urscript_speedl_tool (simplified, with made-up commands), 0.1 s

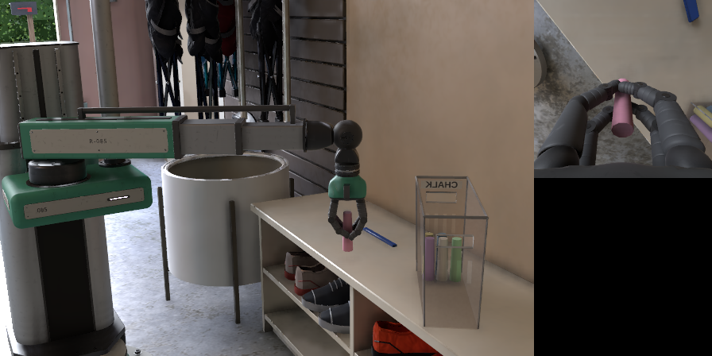R 183 557 1587, 0 100 0, 99 0 -16, 0, tips 18 -9 147, 18 1 140, -18 9 147, -18 -2 141. Camera 632, -1 25 97, 100 3 0

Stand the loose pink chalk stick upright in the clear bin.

speedl(in_tool([0.000, 0.000, -0.099, 0.00, 0.00, 0.00]), a=5)
rq_move(254)
set_thumb([0.000, 0.000, 0.000])
set_index([0.000, 0.000, 0.000])
set_middle([0.000, 0.000, 0.000])
set_ring([0.000, 0.000, 0.000])
